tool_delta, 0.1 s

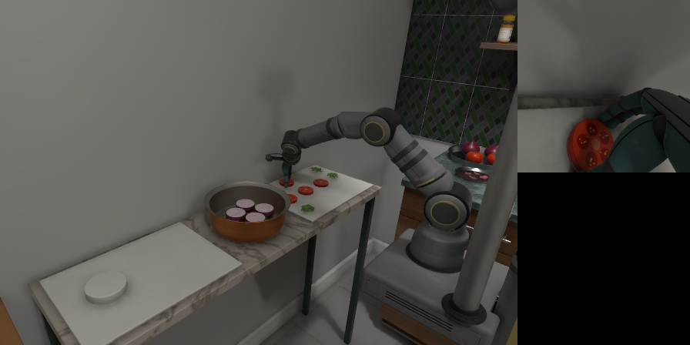R 118 564 1238, 0 100 1, 12 -1 99, 67, tips 13 -1 104, 18 79 105, 4 79 106. Base. Camera 586, 1 40 92, 100 -2 0

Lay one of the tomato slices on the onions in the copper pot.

R500500501500500500497t500503500i500498500m500498500 B500500500
